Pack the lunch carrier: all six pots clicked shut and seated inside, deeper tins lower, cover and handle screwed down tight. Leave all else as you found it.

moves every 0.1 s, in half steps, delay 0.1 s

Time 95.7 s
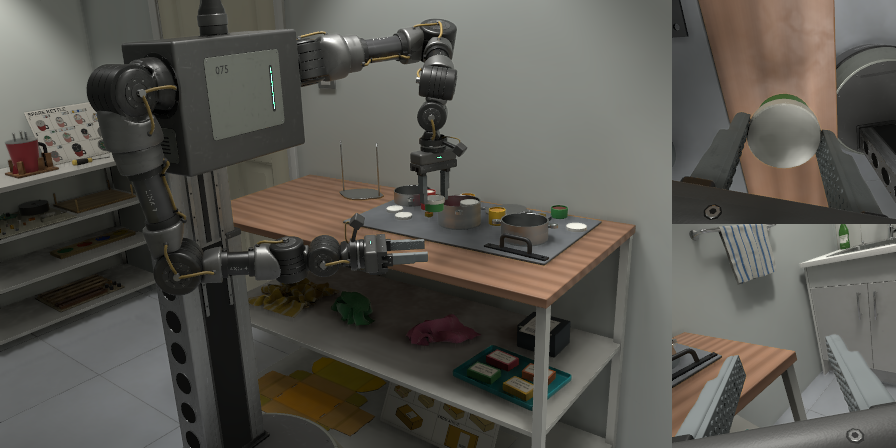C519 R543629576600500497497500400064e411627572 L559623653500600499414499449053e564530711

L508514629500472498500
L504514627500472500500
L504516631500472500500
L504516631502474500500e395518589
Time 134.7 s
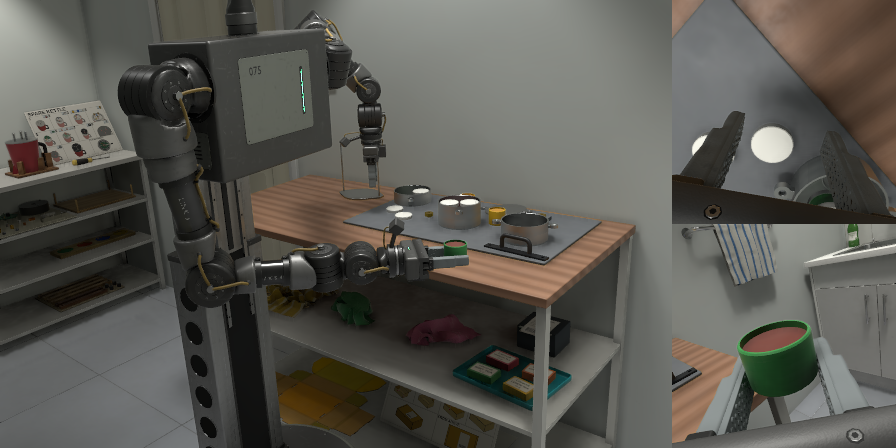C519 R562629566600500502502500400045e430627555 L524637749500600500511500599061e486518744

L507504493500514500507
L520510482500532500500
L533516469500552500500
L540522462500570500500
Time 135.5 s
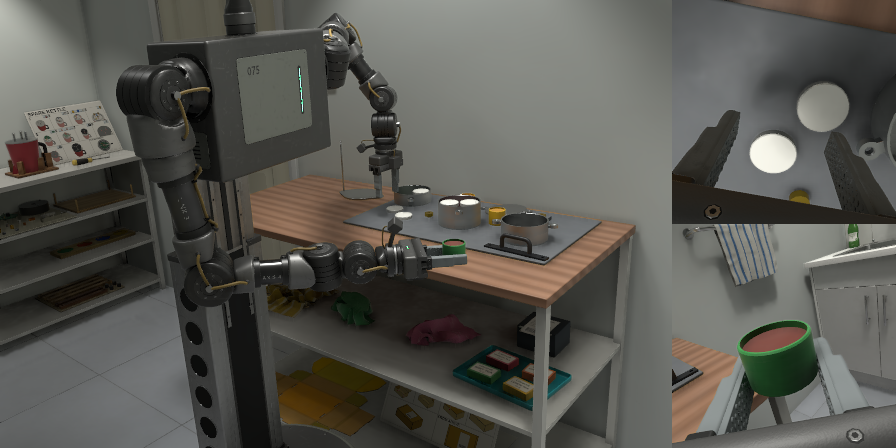C519 R562629566600500502502500400045e430627555 L537644736500600500581500559068e505522745

L540522462500568500500
L531518469500556500500
L522512478500540500500
L513506487500526500500
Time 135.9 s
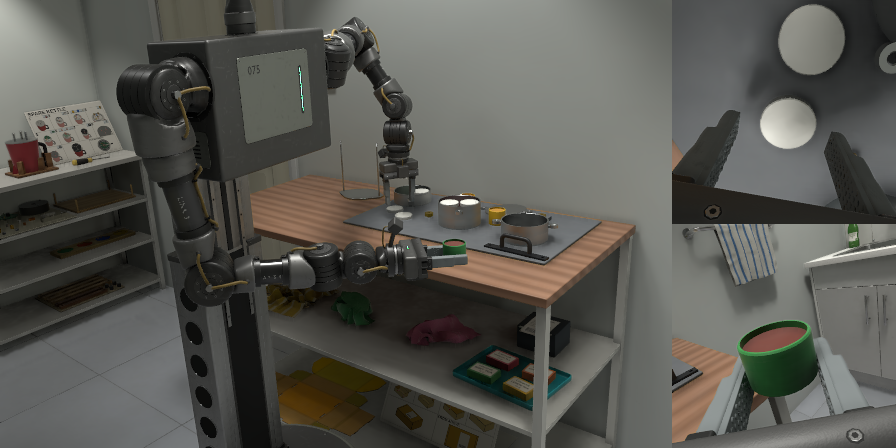C519 R562629566600500502502500400045e430627555 L544648730500600500598500521068e516525743

L505502494500512500500
hold
hold
hold
L502516498
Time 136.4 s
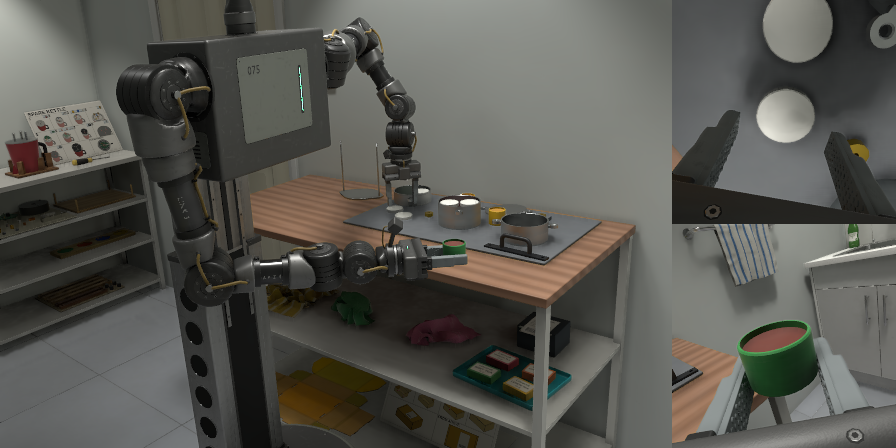C519 R562629566600500502502500400045e430627555 L545649729500600500599500516068e517525743

L502532498
L502538498e516528498
L502536498
L500530498
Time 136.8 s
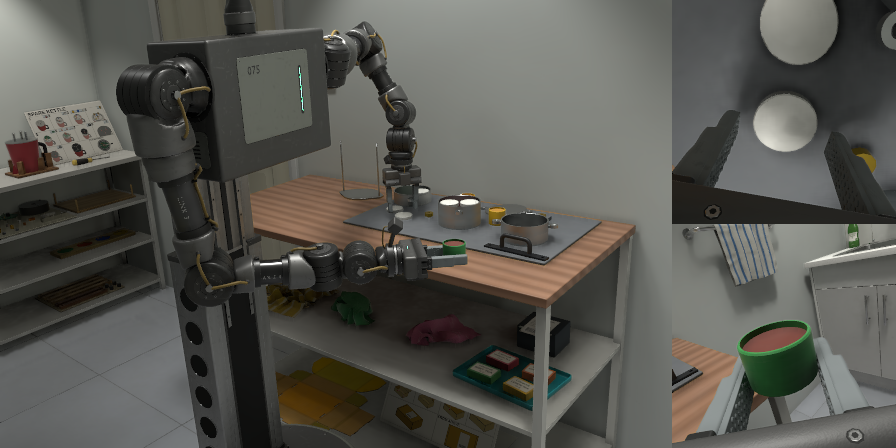C519 R562629566600500502502500400045e430627555 L545655729500600500599500516068e521530743

L500522500
hold
L498502500500500498473
hold
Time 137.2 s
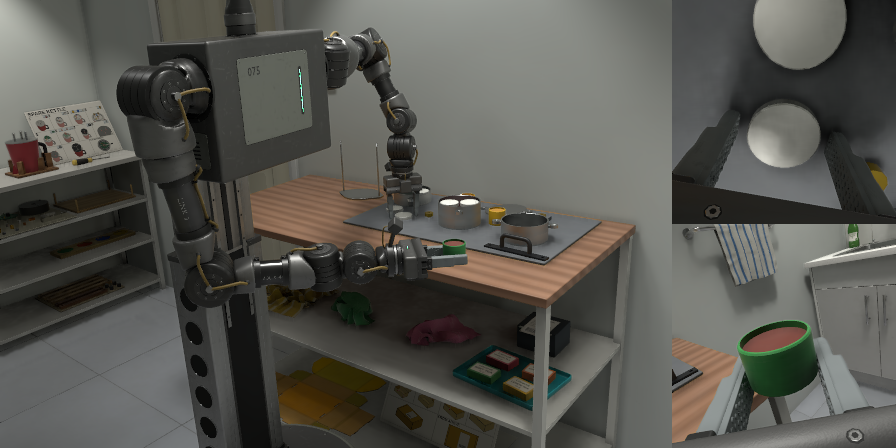C519 R562629566600500502502500400045e430627555 L546659729500600500599500516068e523532742

hold
L500500500
L500498500
L500480500
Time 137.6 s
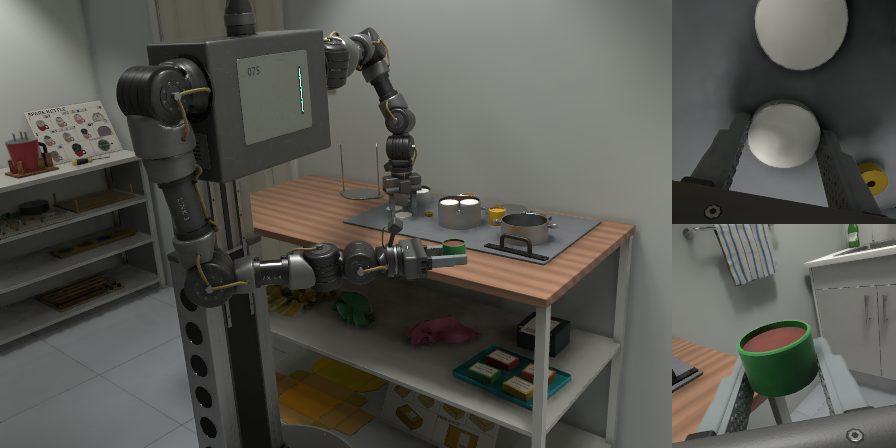C519 R562629566600500502502500400045e430627555 L545659729501600500599499516053e523532742

L500460498
L505448484
L515444467500502500500
L530442439
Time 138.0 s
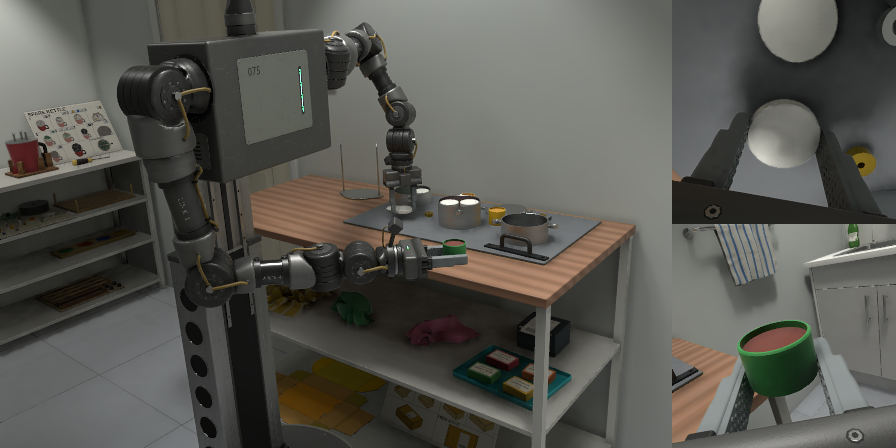C519 R561629567600500502502500400045e430627555 L546651727501600500599499516053e519526743

L544442414498502502500e525492492
L552448398500502502500e547506486
L556454391500504500500e564516480
L557462387500504500500
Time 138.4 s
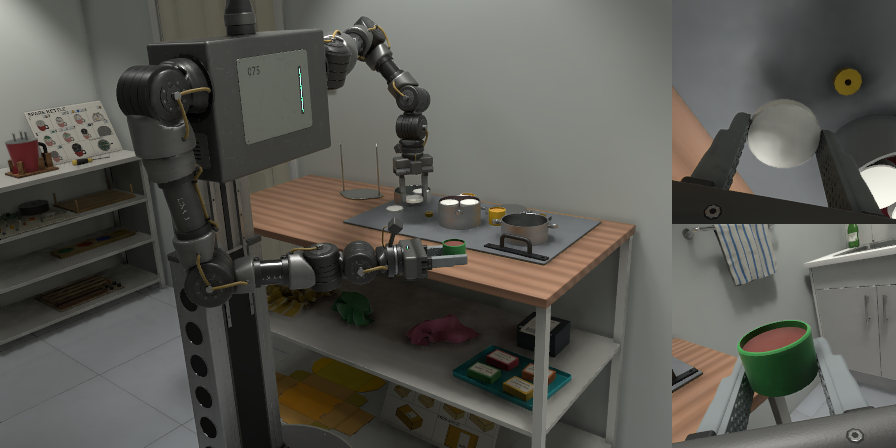C519 R562629566600500502502500400045e430627555 L555639709500600500599500514053e528526740

L557470385
L559474381500502500500
L559478383500504500500
L557476381
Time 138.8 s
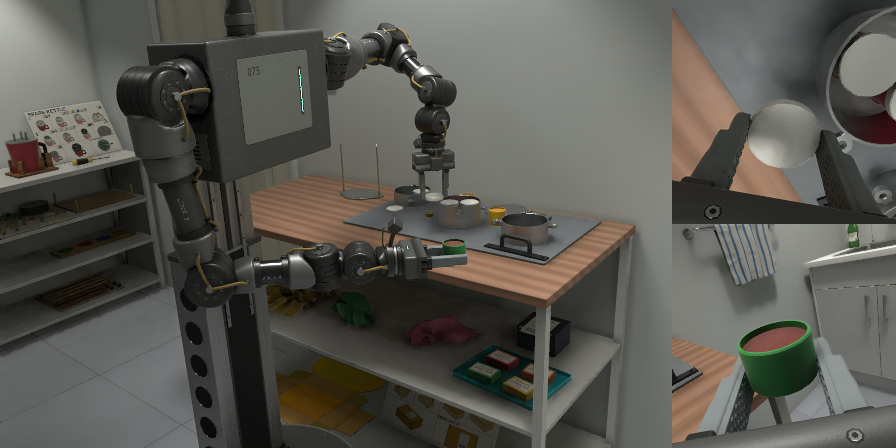C519 R562629566600500502502500400045e430627555 L567633686500600500599500512053e547532731

L550474378500502500500
L536474377500504500500
L522474373e593522402
L504474370500504500500e590508392
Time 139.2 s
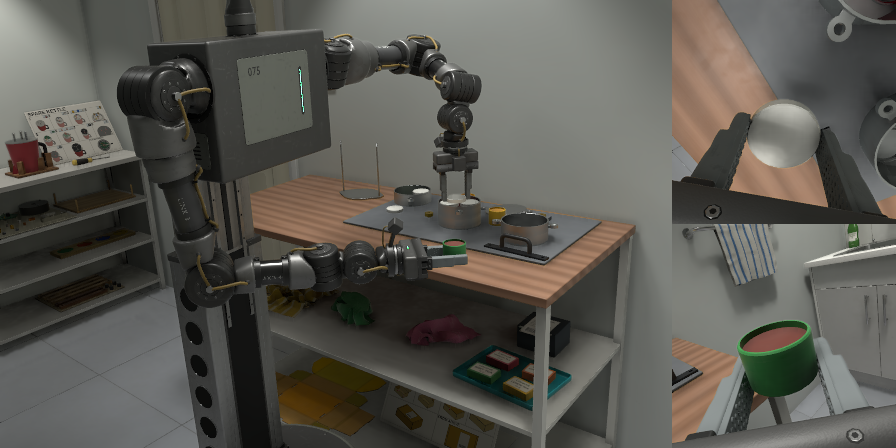C519 R562629566600500502502500400045e430627555 L577628660500600500600500509053e567539713

L488474370e588484378
L476474373500504500500e578466371
Re500496500 L469472375e567446360
L466474372500502502500e557432343
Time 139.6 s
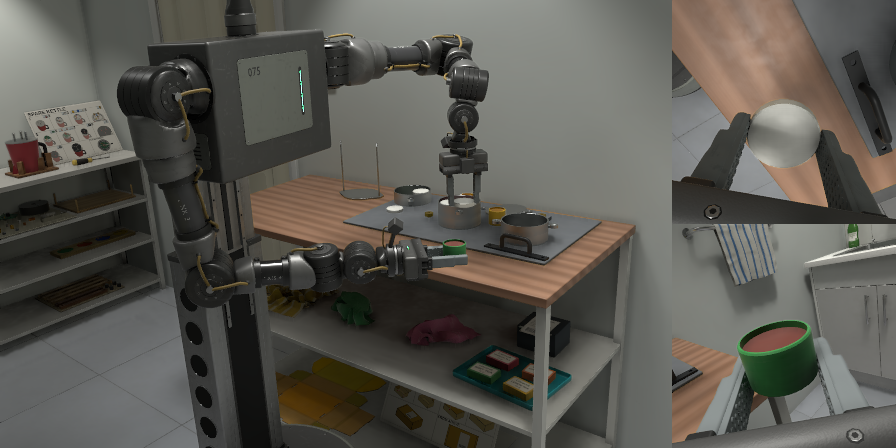C519 R562629566600500502502500400045e430627555 L574622634501600500600499507053e584533686

L466474374500502500500e542438347
L467474376500504500500e524456352
L465474376
L466474374500504502500
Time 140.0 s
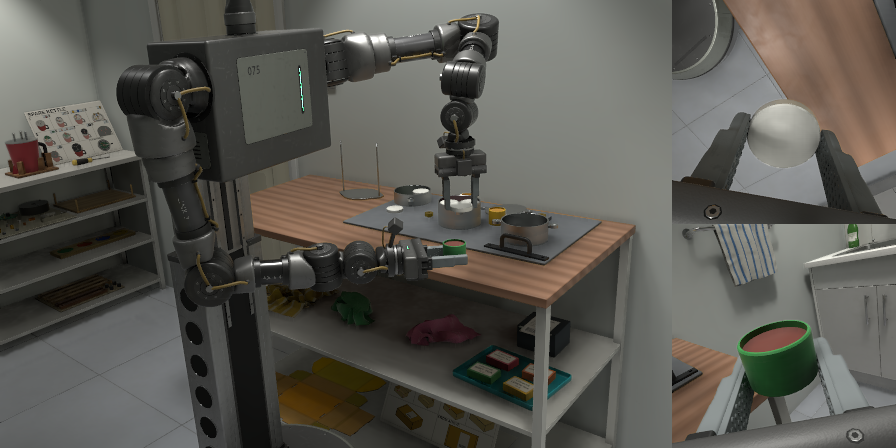C519 R562629566600500502502500400045e430627555 L567617608501600500600499505053e590523654

L467474376e486462366
L469476381498502500500e477458375
L470476387498502500500e472466389
L473480403
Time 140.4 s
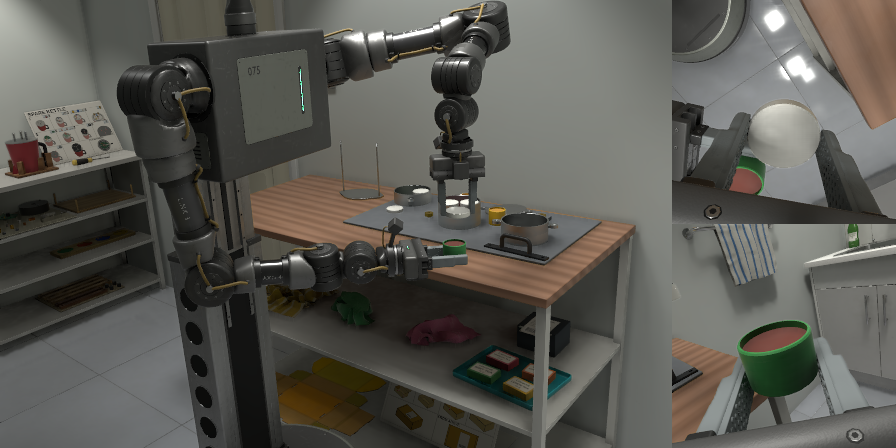C519 R562629566600500502502500400045e430627555 L561612583500600500600500503053e586516628

L479484422500502500500
L485490446
L491492465498502500500
L496496484
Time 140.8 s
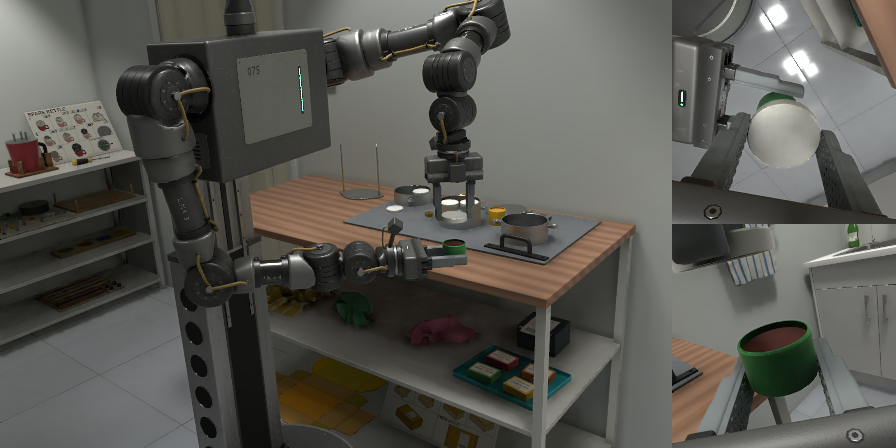C519 R562629566600500502502500400045e430627555 L557609568500600500600500502053e582515616

hold
hold
hold
hold
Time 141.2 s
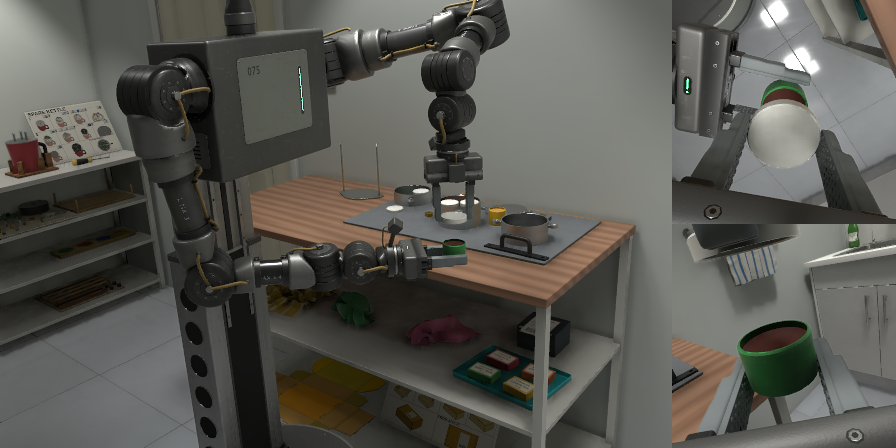C519 R562629566600500502502500400045e430627555 L556609566500600499600500502053e582515616

L500518500
L500536498
L500544498
L500540500
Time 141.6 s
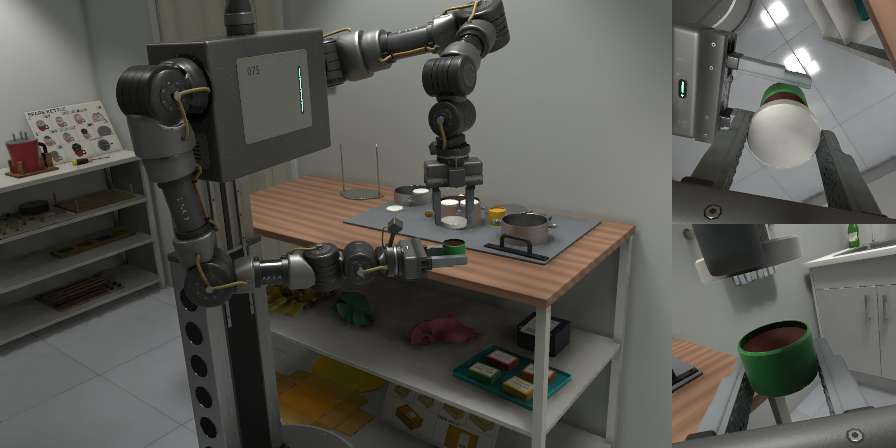C519 R561629566600500502502500400045e430627555 L556613566500600500600500502053e582519615

L500532500
L498526500
L498522500
L500520500
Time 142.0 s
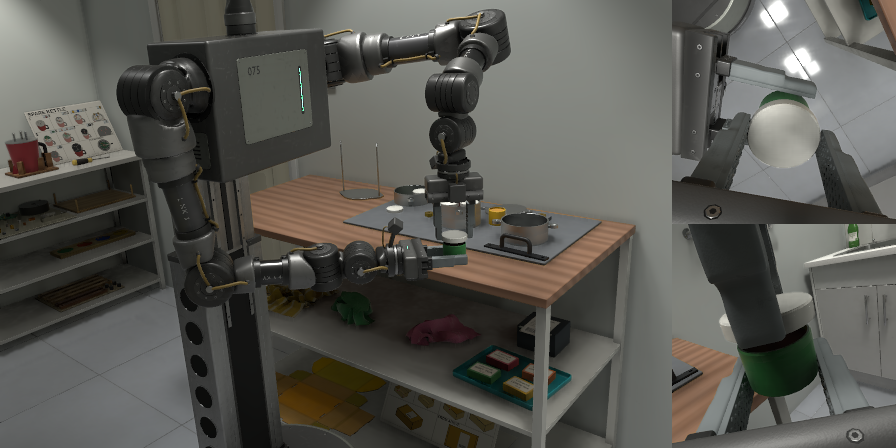C519 R562629566600500502502500400045e430627555 L556620566500600499600500502053e583524614

L502518500
L500518500
L500518500
L500520502e500508498
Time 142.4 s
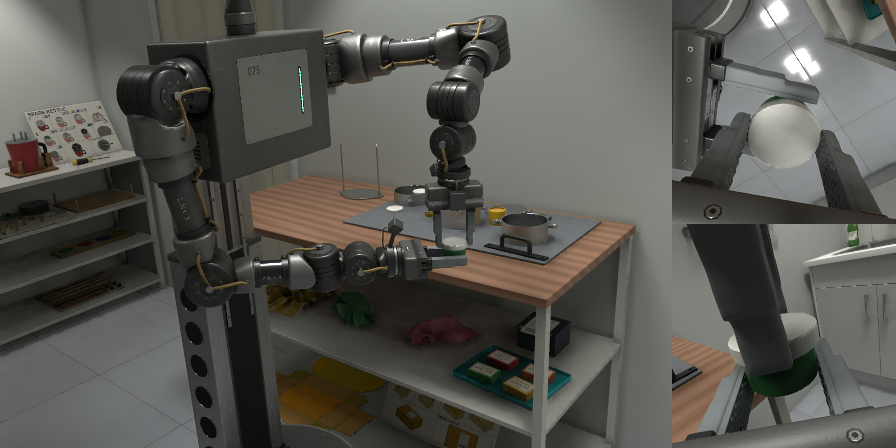C519 R561630566600501502502500400045e430627555 L556623566500600499600500502053e583526614

L500522502
L500524502
L500524502
hold
